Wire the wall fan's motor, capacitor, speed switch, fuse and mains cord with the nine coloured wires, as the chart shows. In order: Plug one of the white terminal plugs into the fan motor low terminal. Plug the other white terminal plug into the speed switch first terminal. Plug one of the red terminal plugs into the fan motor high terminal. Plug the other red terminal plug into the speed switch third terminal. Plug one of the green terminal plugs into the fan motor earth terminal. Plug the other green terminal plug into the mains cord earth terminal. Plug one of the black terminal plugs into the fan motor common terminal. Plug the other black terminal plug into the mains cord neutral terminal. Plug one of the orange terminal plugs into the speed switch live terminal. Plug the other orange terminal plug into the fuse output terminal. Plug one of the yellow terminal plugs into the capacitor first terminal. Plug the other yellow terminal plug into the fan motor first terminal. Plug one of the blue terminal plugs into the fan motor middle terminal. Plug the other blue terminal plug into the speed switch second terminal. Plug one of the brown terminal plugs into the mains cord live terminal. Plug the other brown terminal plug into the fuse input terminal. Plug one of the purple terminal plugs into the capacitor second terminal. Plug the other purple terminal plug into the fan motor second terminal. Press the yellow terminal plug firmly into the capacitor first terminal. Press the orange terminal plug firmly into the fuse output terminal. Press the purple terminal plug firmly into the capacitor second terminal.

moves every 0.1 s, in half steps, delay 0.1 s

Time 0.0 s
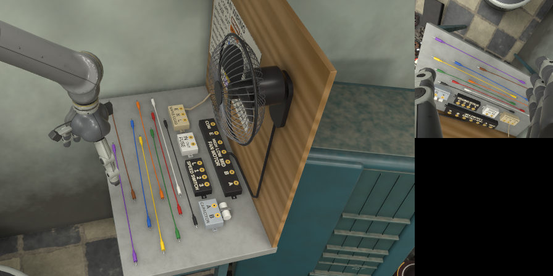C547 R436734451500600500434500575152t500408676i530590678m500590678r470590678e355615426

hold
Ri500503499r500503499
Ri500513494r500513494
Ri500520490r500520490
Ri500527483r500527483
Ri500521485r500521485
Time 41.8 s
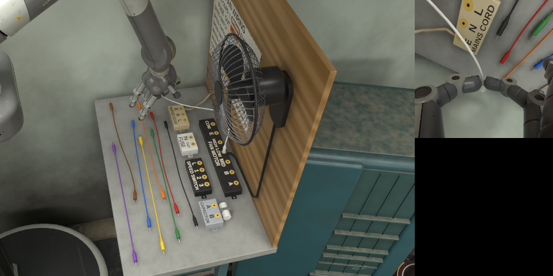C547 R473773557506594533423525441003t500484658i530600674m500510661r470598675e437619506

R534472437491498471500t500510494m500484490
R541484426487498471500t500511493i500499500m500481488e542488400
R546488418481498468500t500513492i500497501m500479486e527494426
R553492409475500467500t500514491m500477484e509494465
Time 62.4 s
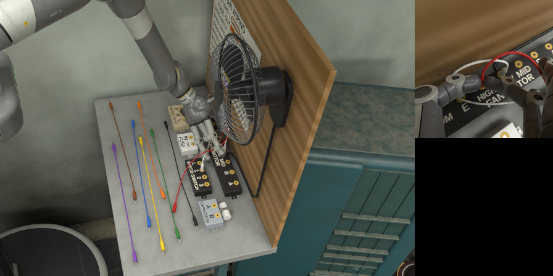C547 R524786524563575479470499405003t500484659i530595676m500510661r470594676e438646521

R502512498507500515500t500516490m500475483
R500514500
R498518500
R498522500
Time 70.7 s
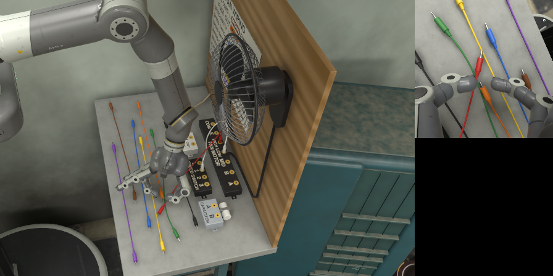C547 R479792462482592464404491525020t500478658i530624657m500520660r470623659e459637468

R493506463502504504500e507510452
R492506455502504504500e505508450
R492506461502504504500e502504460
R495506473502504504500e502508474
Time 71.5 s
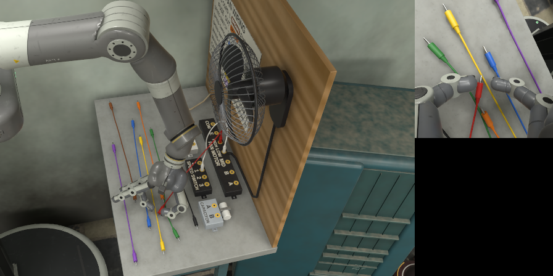C547 R476796451476591467405486529020t500478658i530624657m500520660r470623659e461642457

R501516506
R503508510
R506504519
R509504527
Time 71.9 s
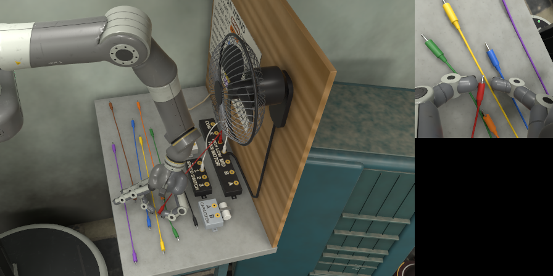C547 R477799452476591467405486530018t500479657i530624657m500520660r470623659e461644458

R511504527
R511502527t500498502
R511502527
R509504527t500497502e502512500
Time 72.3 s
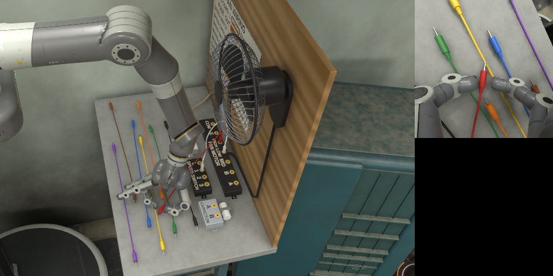C547 R479799458477591467405487530018t500479657i530624657m500520660r470623659e461646461

R504502518e503512490
Re501506488
R498500498t500497502
R497498492500500500500
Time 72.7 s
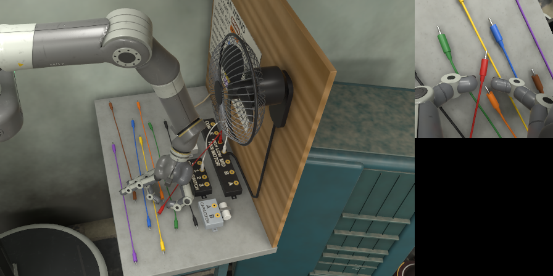C547 R480799460477591467405487529019t500478657i530624657m500520660r470623659e462646459

R497494490498506498500
R499490494498512496500
R498488498498514496500t500499500
R500490498497512494500t500501499
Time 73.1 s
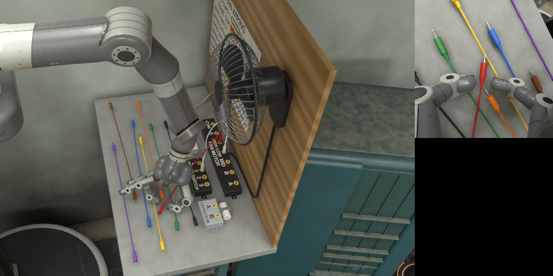C547 R480797459477592467407489535021t500476659i530624657m500520660r470623659e461644459

R500494498498508496500
R500496500t500502499
hold
hold
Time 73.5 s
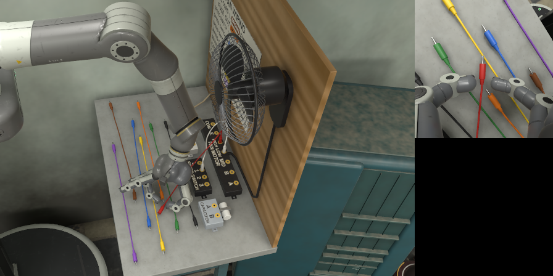C547 R480796459477592467409491540020t500477658i530624657m500520660r470623659e461643459

R500496502
R500494502
R500500500
R500508500
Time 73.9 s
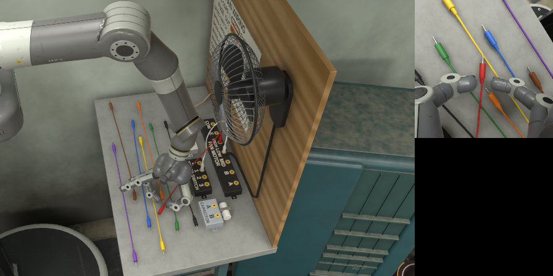C547 R480795459477592467409491540020t500478658i530624657m500520660r470623659e461642459

R500518500
R500524500
R500520500
R500512500
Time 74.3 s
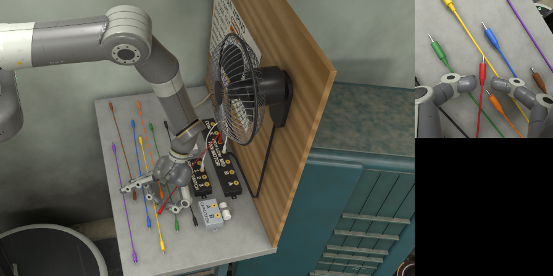C547 R480799459477592467409491540019t500478657i530624657m500520660r470623659e462646460

R498510502500498500500t500499501r500503497
hold
Rt500498502r500503497
Rt500498503
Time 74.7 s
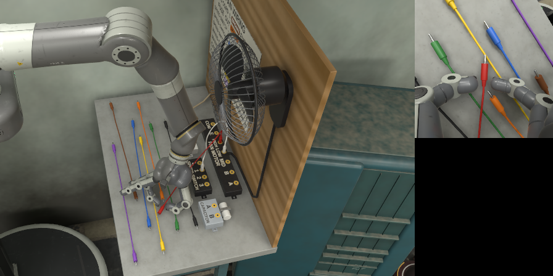C547 R480800459478592467408492539018t500479656i530624657m500520660r470624657e462646460

Rt500497503r500503496
Rt500502502m500495500r500501499
Rt500503502
Rm500495500r500501499
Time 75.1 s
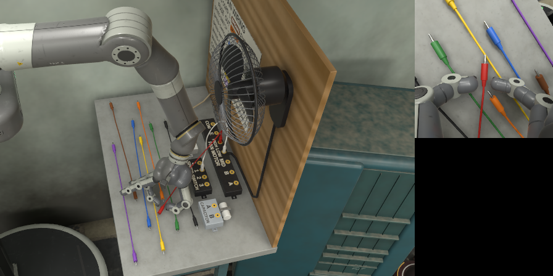C547 R480800459478592467408492539015t500480656i530624657m500518660r470624657e462646460

Rt500503502m500495500
Rm500495500
Rt500502501m500495500
Rt500503501m500495500
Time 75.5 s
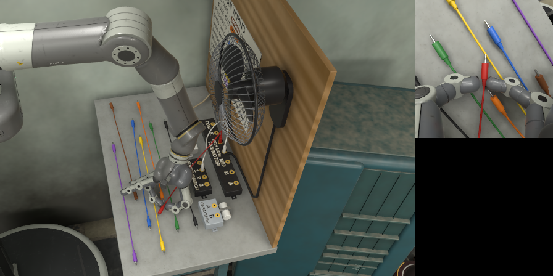C547 R481800459478592467408492539006t500483657i530624657m500512660r470624657e462646460

Rt500503501m500495500
Rt500501500m500496498
Rt500506497i500495504m500487492r500497502
Rt500512494i500493506m500479486r500494505
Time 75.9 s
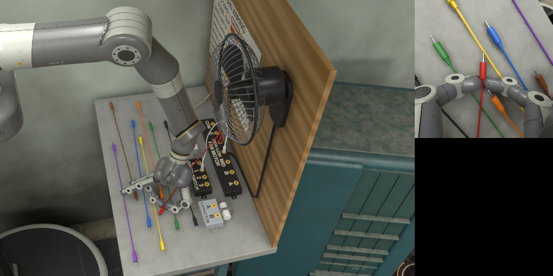C547 R480800459478592467408492539004t500483657i530624657m500510661r470624658e462646460

Rt500514493i500492506m500476484r500491508
R496506500i500492506r500490508
R498500500i500492506m500476483r500489508
R498490500t500515492i500492505r500490507
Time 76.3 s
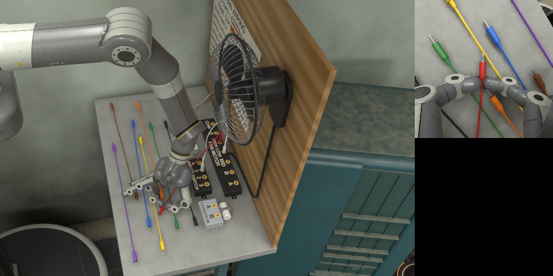C547 R480799459477592468408491539003t500484657i530614665m500510661r470620662e461646459

R500476498i500492505m500475483r500492506
R500472498t500515491i500492505r500492505
R500478500t500514492i500492505m500477484r500492505
R498488500t500511494i500492505m500482488r500492505
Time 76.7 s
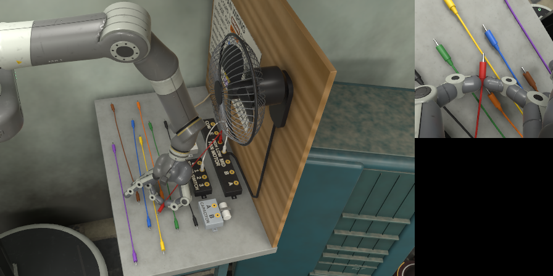C547 R480795459478592467408491539003t500484658i530605671m500510662r470609669e460641459

R500494500t500508496i500492504m500487492r500492505
Rr500492504
Rr500495502
Ri500498501r500497501
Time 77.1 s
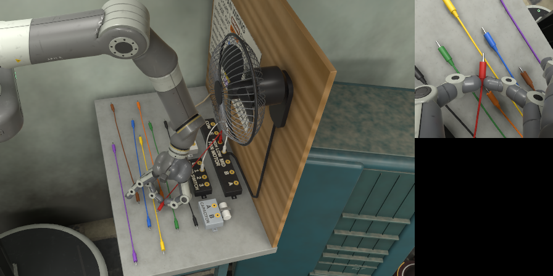C547 R480793459478592467408491539003t500484659i530596676m500510662r470599675e460640459

Rr500496501
hold
R500498500505500494500
R500494500516502483500
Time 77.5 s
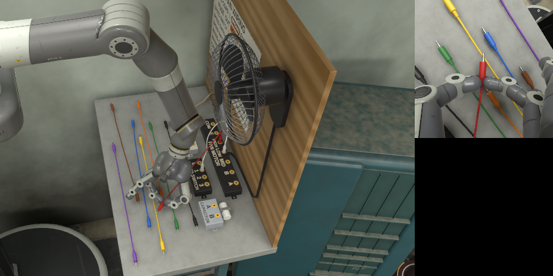C547 R480794459478592467408492539003t500484659i530595677m500510662r470594676e460639459

R500486498525502474500
R502480498527502472500t500510494m500485490
R502478500527500472500t500511493m500482488
R504478502527500474500t500513493m500480487
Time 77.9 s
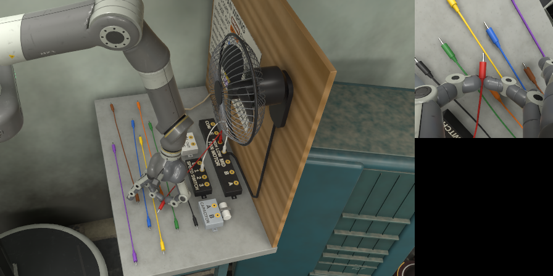C547 R481791459495599484408502540003t500484659i530595677m500510662r470594676e456627454

R504476502526500476500t500514491m500478485
R504476502526500476500t500512493m500480487
R504472504526498476500t500514491m500478485
R507468507526498476500t500515490m500476483
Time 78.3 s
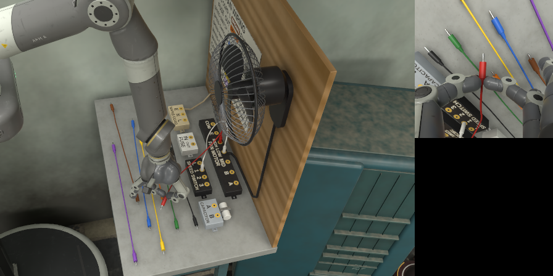C547 R482785460514599504409511541003t500484659i530595677m500510662r470594676e452620462

R512464505528500477500t500516490m500475482
R514462503531498475500
R520460506535496471500
R531460517541496472500
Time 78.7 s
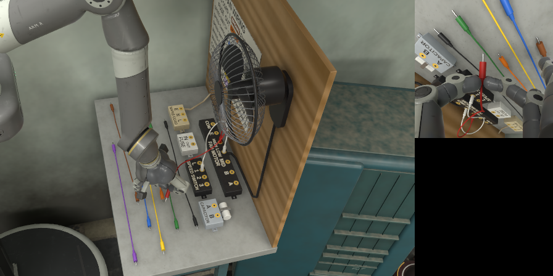C547 R485777462531592525412519543002t500484659i530595677m500510662r470594676e451617458

R550460527545496474500
R571466539546496480500
R586476550541496490500
R591488555534496503500
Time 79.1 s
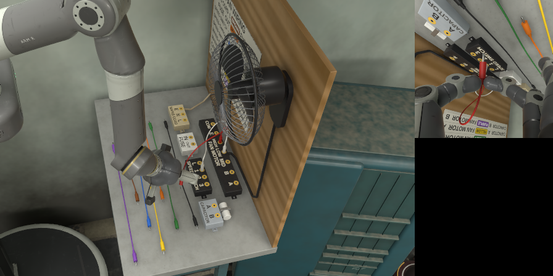C547 R498768470544573552414519547002t500484659i530595677m500510662r470594676e452622443

R584504550525498512500
R561526538517502516500
R538544526511502513500
R519554514505502507500
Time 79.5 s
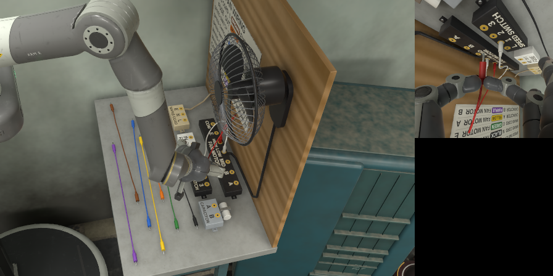C547 R513771480537567564413502549002t500484659i530595677m500510662r470594676e457633444

R507550507500502502500
R502536504
R500520502
R500508500t500513491i500499500m500479486r500499501
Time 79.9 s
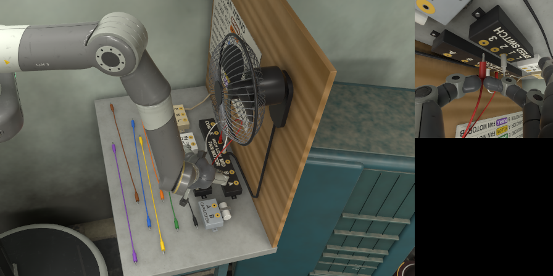C547 R515781482536567565413500549002t500484659i530595677m500510662r470594676e459641444

R500502500t500510493i500498501m500484490r500497502
Rt500508494m500487492r500498501
Ri500499500r500499500
R500502500t500508495i500500499r500501499
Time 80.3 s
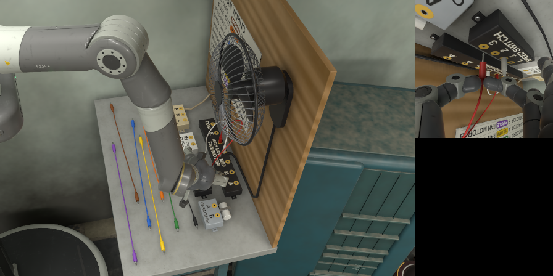C547 R515781482537567564413500549003t500484659i530593677m500510662r470592677e459641444

R500508500
R500514502
R500514502
R500510500
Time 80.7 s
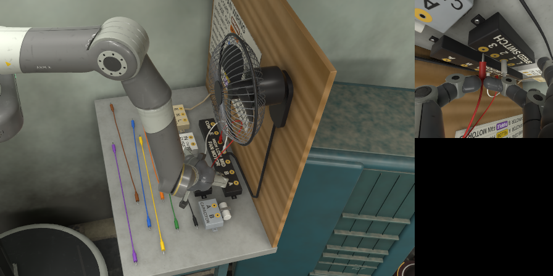C547 R515783482537567564413500549003t500484659i530593677m500510662r470593676e460643444

R500508498
R498506496498500502500
R495504493491500505500
R491506487485500509500t500510494i500502500m500485491r500501500
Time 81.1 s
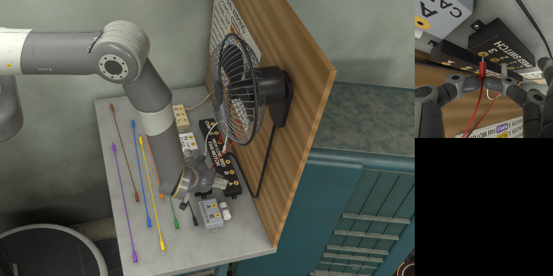C547 R515785482536568564413500549003t500484659i530593676m500510662r470593676e460643445

R490508483481500510500t500511493m500483489
R490510483477500514500t500513492m500480487
R495510491477500514500t500514491m500478486
R500510500481500510500t500515490m500476484
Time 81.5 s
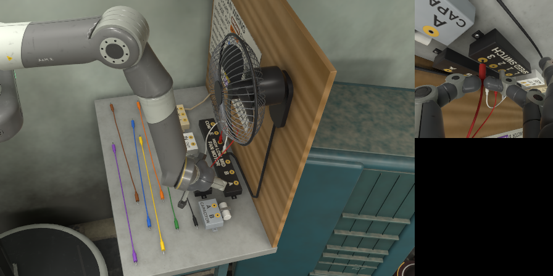C547 R513786478530579553413500549003t500484659i530595676m500510662r470594676e460638454

R500514500487500507500t500516490m500475483
R498518498m500474482
R498520496
R498520498
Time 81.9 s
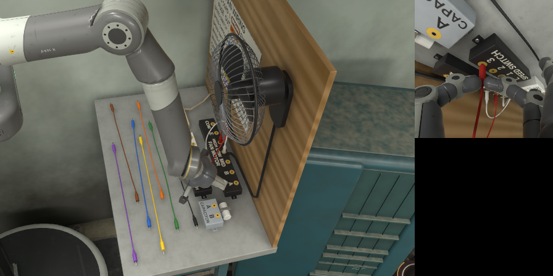C547 R513787479527584547413500549003t500484659i530595676m500510662r470594676e460638458

R500516500
R500516500500500500500
hold
hold
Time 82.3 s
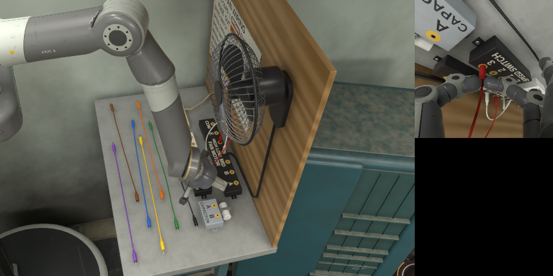C547 R513788479527584548413501549003t500484659i530595676m500510661r470594676e460638458

R498510500
R498504500
R498500500
R498496500
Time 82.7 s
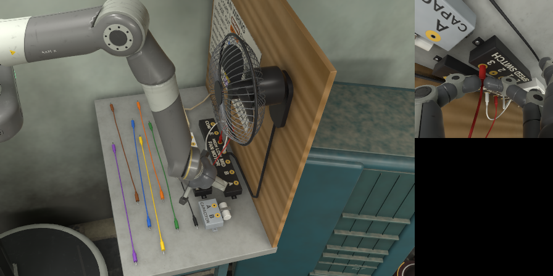C547 R513788479527584547413500549003t500484659i530595676m500510662r470594676e460638458

hold
Rt500516490i500499500m500476483
Rt500517489m500474481
hold
Ri500501500
Rt500512492i500508496m500482487r500508496
Rt500502497i500519489m500498494r500520489
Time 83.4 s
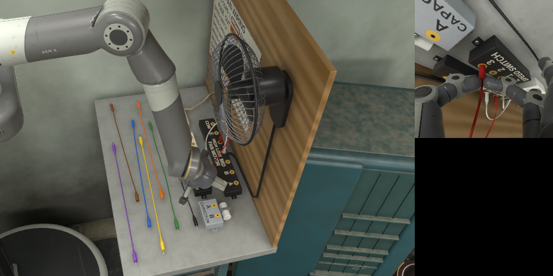C547 R513788479527584547413500549002t500484659i530595676m500509662r470595676e460638458

Rt500494500i500522486m500509498r500522487
Rt500493500i500519487m500512498r500520487
Rt500493500i500512491m500512501r500513490
Rt500497499i500508494m500505501
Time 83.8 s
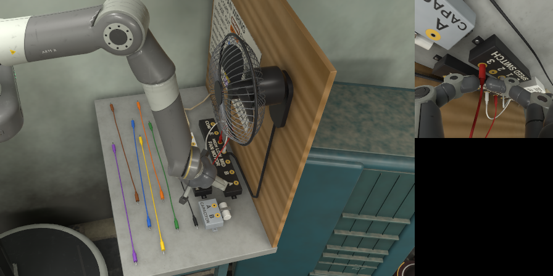C547 R513787479527584547413500549015t500479659i530618662m500518659r470619662e459637458

Ri500505496
hold
R498494496r500501499
R497486494
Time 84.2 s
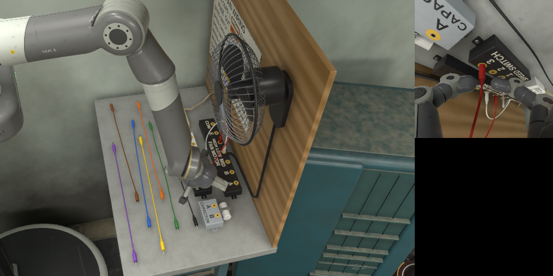C547 R513787478527584547413500549020t500477657i530624657m500521660r470624657e459637458

R493474487
R489464485500498500500
R485452493498494502500
R477446506498488502500
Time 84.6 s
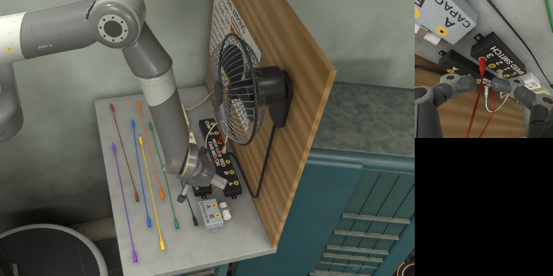C547 R510779476526584547412500547020t500477658i530625657m500521660r470625657e457630457

R471442527498484502500
R464444545496482504500
R454460566495480506500
R444478581495478506500
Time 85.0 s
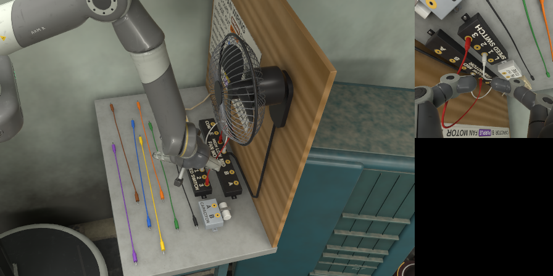C547 R502768485518586548406500535020t500477658i530625657m500521660r470625657e451618464

R437496592496476504500
R432510598496476504500
R430516602496474504500
R430516604494474503500
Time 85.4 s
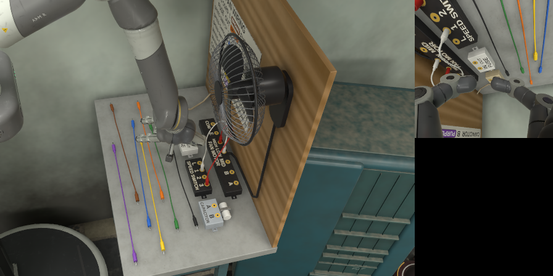C547 R487769506507588547402499517020t500477658i530625657m500521660r470625657e448615476

R430516604493474505500
R432516600493474505500
R437522592496476504500
R444530581496476504500
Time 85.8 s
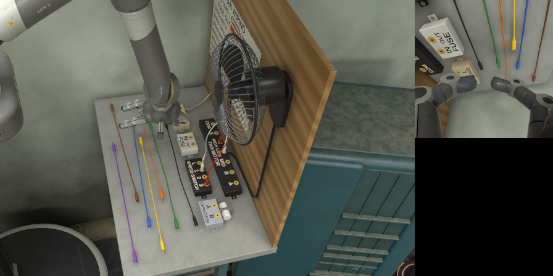C547 R472773528496590543400496498020t500477658i530625657m500521660r470625657e444617492

R458542560496476504500
R472552544496478504500
R481556528496482504500
R488552517496484502500
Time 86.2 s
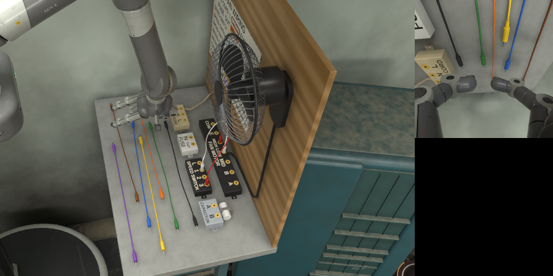C547 R465784539486591538402493482020t500477658i530625657m500521660r470625657e444627503

R493540509498486502500
R495524506498488502500
R498510502
R500502502
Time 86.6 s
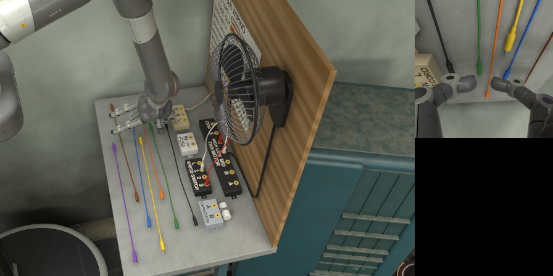C547 R463790540482592535404491473020t500477658i530625657m500521660r470625657e444633507

hold
hold
R500514502500502500500
R500528504500504500500
